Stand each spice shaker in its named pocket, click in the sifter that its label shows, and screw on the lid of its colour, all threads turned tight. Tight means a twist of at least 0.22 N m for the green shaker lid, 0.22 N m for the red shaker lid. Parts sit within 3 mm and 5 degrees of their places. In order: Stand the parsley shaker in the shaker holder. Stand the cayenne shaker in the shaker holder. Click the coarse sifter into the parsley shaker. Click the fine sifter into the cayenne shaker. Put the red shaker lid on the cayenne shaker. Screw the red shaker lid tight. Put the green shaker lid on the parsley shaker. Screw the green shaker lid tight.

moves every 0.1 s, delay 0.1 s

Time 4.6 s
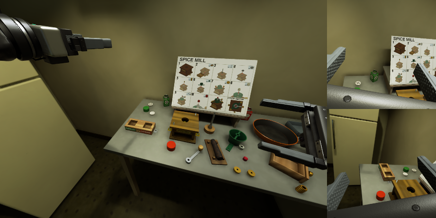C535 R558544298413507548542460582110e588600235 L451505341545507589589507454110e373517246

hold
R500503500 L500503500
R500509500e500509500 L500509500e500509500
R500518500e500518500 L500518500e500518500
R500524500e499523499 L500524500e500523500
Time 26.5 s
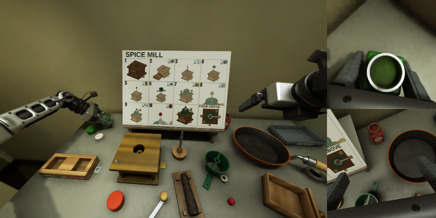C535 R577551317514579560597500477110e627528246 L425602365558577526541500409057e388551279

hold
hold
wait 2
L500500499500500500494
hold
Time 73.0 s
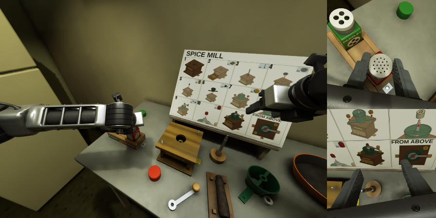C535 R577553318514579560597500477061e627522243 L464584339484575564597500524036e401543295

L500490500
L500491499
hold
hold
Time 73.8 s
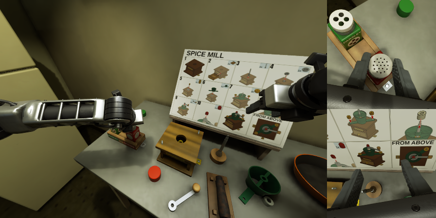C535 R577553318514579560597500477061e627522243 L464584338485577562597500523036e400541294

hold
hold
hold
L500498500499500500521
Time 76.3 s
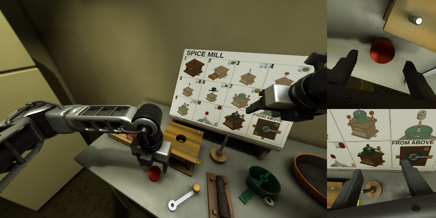C535 R577553318514579560597500477061e627522243 L491597298500600500596500471074e419548303

L500511500
L501520500e500505499
L501522500e501508498
L501520500e501509498
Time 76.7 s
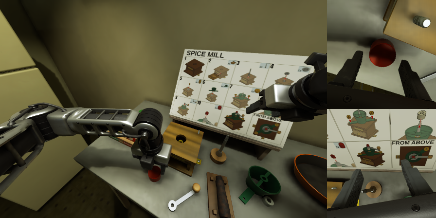C535 R577553318514579560597500477061e627522243 L491602297500600500596500471059e419550303

L500518499
L500515500
L500508500
hold
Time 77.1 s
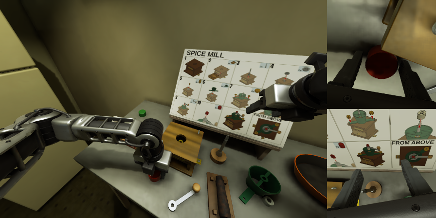C535 R577553318514579560597500477061e627522243 L491610297500600500596500471059e419553302

L500500500
L500500500500500500482
hold
hold
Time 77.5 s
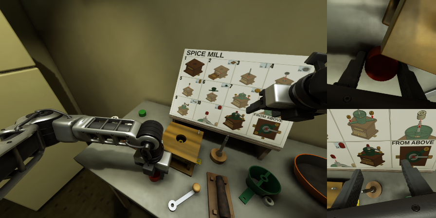C535 R577553318514579560597500477061e627522243 L491610297500600500596500471050e419554302

hold
hold
L500500500500500500493
L500500500500500500504
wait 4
L500488500500498500500
L500475501500494500500
L500463500500483500500
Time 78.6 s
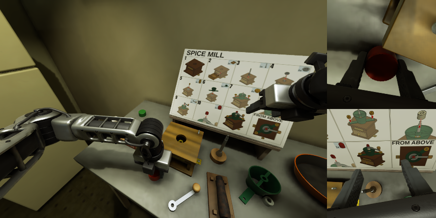C535 R577553318514579560597500477061e627522243 L492607297500600500596500473047e419553302

L500456500500472500500
L499451502500463501500
L497451505500457501500e500467505
L493459514500454500500e494464501
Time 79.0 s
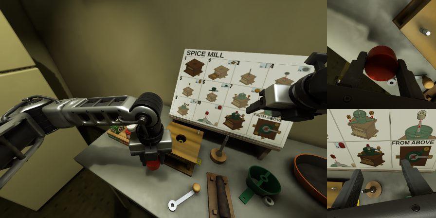C535 R577553318514579560597500477061e627522243 L491590298500600500600500510047e420545304

L487469524500453500500e487473497
L481481535499453500500
L478492543500454500500
L476498547500456500500
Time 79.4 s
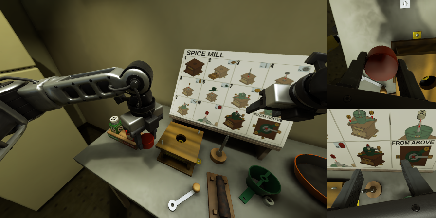C535 R577552318514579560597500477061e627522243 L485575310500600499563500577047e415534303

L475500548501457500500
L475500546501458500500
L477500543501461500500
L483502533500470500500
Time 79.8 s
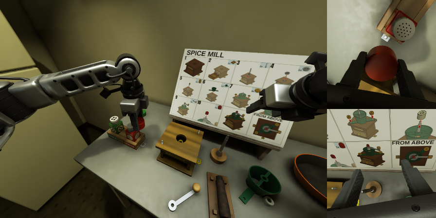C535 R577552318514579560597500477061e627522243 L474575330501600500504500600047e410533300

L489503521500479500500
L495503509501489501500
L498501503
L500500500
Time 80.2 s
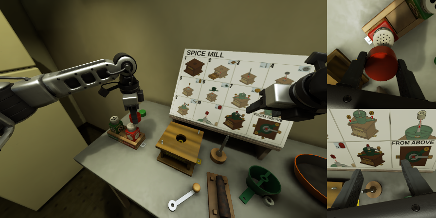C535 R577552318514579560597500477061e627522243 L470576338500600500477500597047e410533300

hold
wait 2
L496503498500498499500
L492506497500495499500
L489508497500493500500
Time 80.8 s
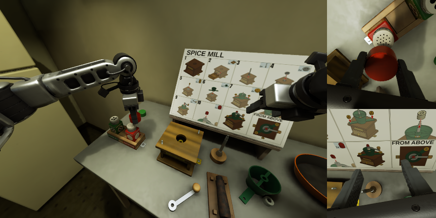C535 R577552318514579560597500477061e626522243 L469576338500600501477500597047e409534300

L489509496499493501500
L491510497499495500500
L495510499500497500500
L498508500
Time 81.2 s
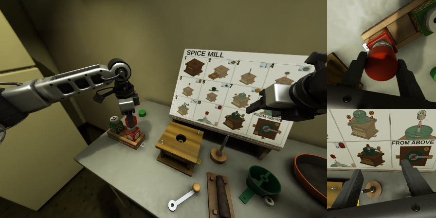C535 R577552318514579560597500477061e627522243 L465580336500600500468500595047e405536298

L500507500
L500508499
L500509499
L500510500
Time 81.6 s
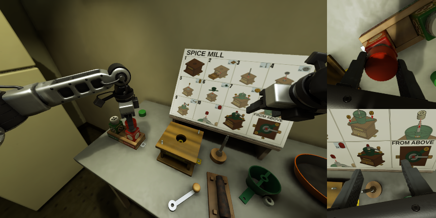C535 R577552318514579560597500477061e627522243 L464584336500600500467500594047e404537297

L500509501
L500506500
hold
hold
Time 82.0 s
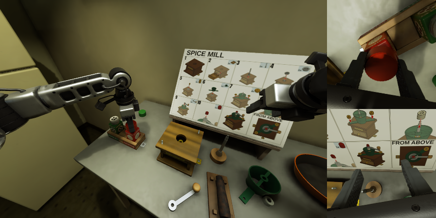C535 R577552318514579560597500477061e627522243 L464586336500600500467500594047e404538297

L500503500500522500500
L500503500500544500500
L500503500500553500500
L500503500500554500500
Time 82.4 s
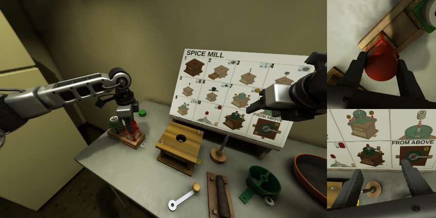C535 R577552318514579560597500477061e627522243 L464586336500600500488500599047e404538297

L500503500500554500500e500498500
L500503500500554500500
L500503500500554500500
L500503500500554500500
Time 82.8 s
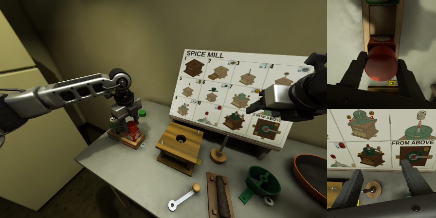C535 R577553318514579560597500477061e627522243 L464587336500600500569500572047e404538297

L500503500500554500500
L500503500500554500500
L500503500500554500500
L500503499500554500500
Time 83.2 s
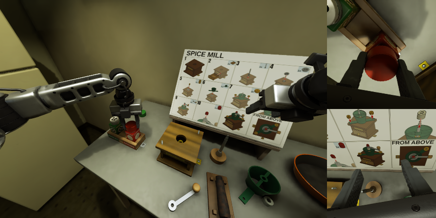C535 R577553318514579560597500477061e627522243 L464587336500600500600500501047e404538297

L500503499500554500500
L500503500500554500500e501497501
L500503500500554500500
L500503500500554500500
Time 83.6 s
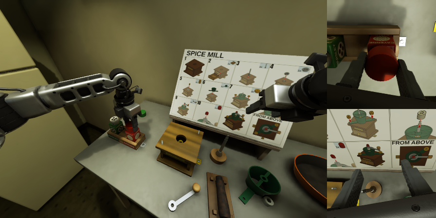C535 R577553318514579560597500477061e627522243 L464587336500600500578500437047e404537297

L500502500500554500500
L500502500500554500500
L500502500500554500500
L500502500500553500500
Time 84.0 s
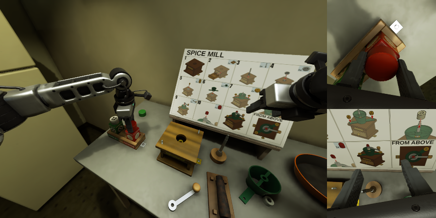C535 R577552318514579560597500477061e627522243 L464587336500600500509500400047e404537297

L500502500500553500500
L500502500500554500500
L500502500500554500500e500498500
L500502500500554500500
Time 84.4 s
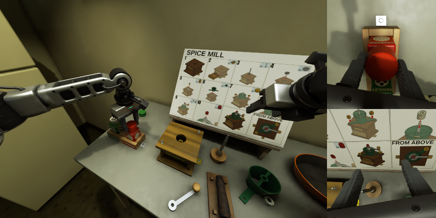C535 R577552318514579560597500477061e627522243 L464587336500600500429500430047e404537297

L500502500500554500500
L500502500500554500500
L500502500500554500500
L500502500500554500500
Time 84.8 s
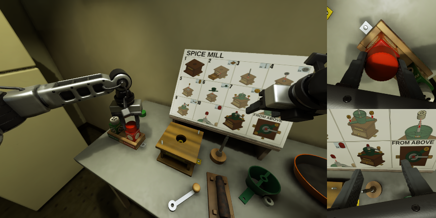C535 R577553318514579560597500477061e627522243 L464587336500600501400500502047e404537297

L500502500500553500500
L500502500500550500500
L500502500500532500500
hold
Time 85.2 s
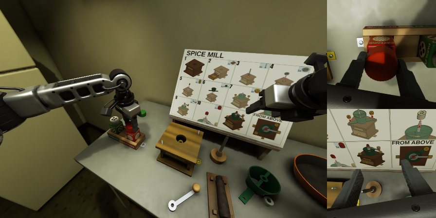C535 R577553318514579560597500477061e627522243 L464588336500600501430500571047e404537297

L500501500500502500500
hold
L500501500500500500510
hold
